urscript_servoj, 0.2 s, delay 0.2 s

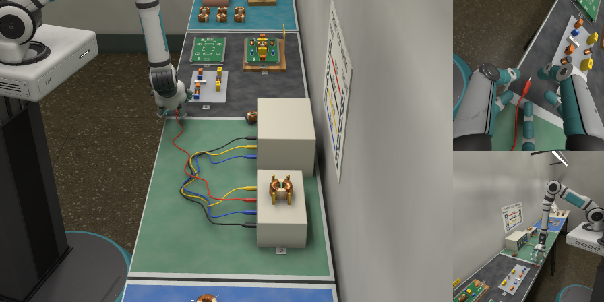R joints -25 49 124 -90 -44 117, 349 328 46, -22 66 -72, 97 9 -21, 55, tips 0 -35 147, 34 -11 146, 21 29 146, -21 29 146, -34 -11 147. Torso joints 777. Base. Camera 1148 -1272 1037, -30 78 -55, 94 35 -1
servoj([-0.4374, 0.8596, 2.1663, -1.5675, -0.7629, 2.0416])
rq_move(167)
set_thumb([0.000, -0.035, 0.147])
set_index([0.034, -0.011, 0.146])
set_middle([0.021, 0.029, 0.146])
set_ring([-0.021, 0.029, 0.146])
set_little([-0.034, -0.011, 0.147])
set_torso([0.777])
set_base([0.000, 0.000, 0.0000])

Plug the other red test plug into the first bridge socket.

servoj([-0.4363, 0.9243, 2.0854, -1.6483, -0.7703, 2.0668])
rq_move(215)
set_thumb([0.000, -0.018, 0.147])
set_index([0.018, -0.006, 0.147])
set_middle([0.012, 0.016, 0.146])
set_ring([-0.012, 0.016, 0.146])
set_little([-0.018, -0.006, 0.147])
